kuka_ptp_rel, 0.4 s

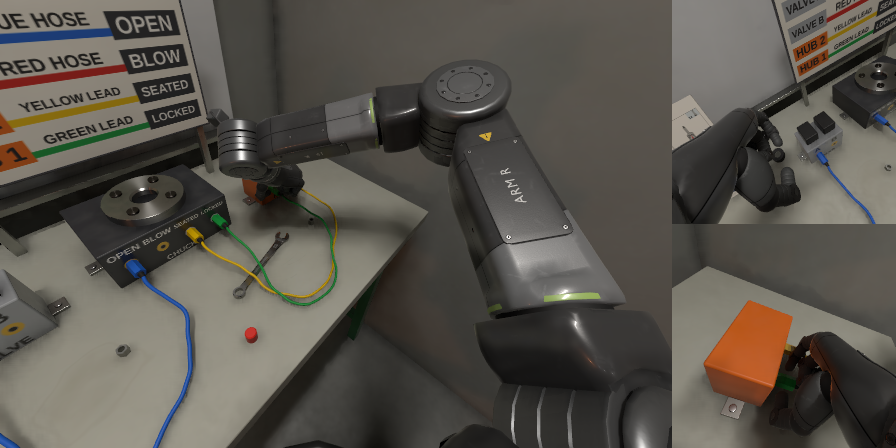R joints 121 28 -120 91 -110 86 -35, 628 -223 37, 31 8 -95, 24 -97 0, 16, tips 15 25 106, 18 69 107, 6 44 66, -10 42 59, -22 41 53. L joints 153 82 -102 124 -82 83 -119, 408 302 237, 6 -31 -95, -99 -17 -1, 17, tips 17 -25 106, 17 -70 108, 7 -43 74, -10 -40 66, -22 -39 60. Torso joints 170. Base. Head -33 36. Camera 158 -46 432, 56 -44 -70, -54 -84 10

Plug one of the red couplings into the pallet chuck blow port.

R: PTP_REL {A1 6.04, A2 4.82, A3 1.56, A4 8.25, A5 2.54, A6 4.69, A7 0.01}
R: GRIP(17.5)
R: SET_thumb({thumb_x 1.1, thumb_y 0.8, thumb_z -0.4})
R: SET_index({index_x 0.9, index_y -1.1, index_z 0.5})
R: SET_middle({middle_x 0.0, middle_y 0.0, middle_z 4.9})
R: SET_ring({ring_x 0.1, ring_y -0.3, ring_z 4.9})
R: SET_little({little_x 0.6, little_y -1.5, little_z 4.1})
L: GRIP(17.4)
SET_base({forward -0.1, left 0.0, turn_left -0.05})
